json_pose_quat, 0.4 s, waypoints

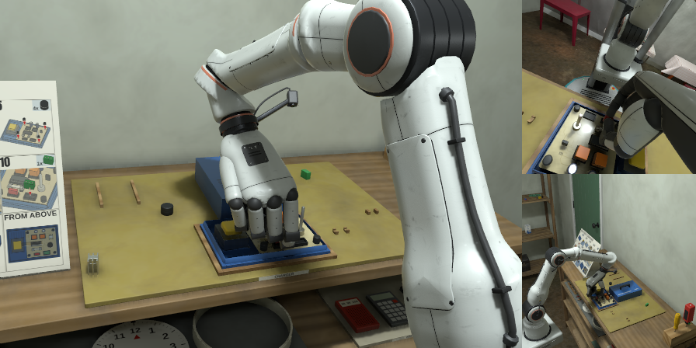R 479 -65 858, -6 -20 -98, -97 24 1, 0, tips 24 53 153, 26 77 156, 9 64 89, -15 61 79, -31 59 72. Base. Camera -108 389 1310, 75 -52 -41, -53 -84 9
{"arm": {"position": [0.479, -0.065, 0.858], "rotation": [0.088, 0.615, -0.781, 0.061], "gripper": 0.000, "thumb": [0.024, 0.053, 0.153], "index": [0.026, 0.077, 0.156], "middle": [0.009, 0.064, 0.089], "ring": [-0.015, 0.061, 0.079], "little": [-0.031, 0.059, 0.072]}, "base": [0.000, 0.000, 0.000]}

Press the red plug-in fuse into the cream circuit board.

{"arm": {"position": [0.478, -0.065, 0.854], "thumb": [0.025, 0.058, 0.152], "index": [0.027, 0.074, 0.154], "middle": [0.009, 0.063, 0.090], "ring": [-0.015, 0.062, 0.079], "little": [-0.030, 0.059, 0.072]}}
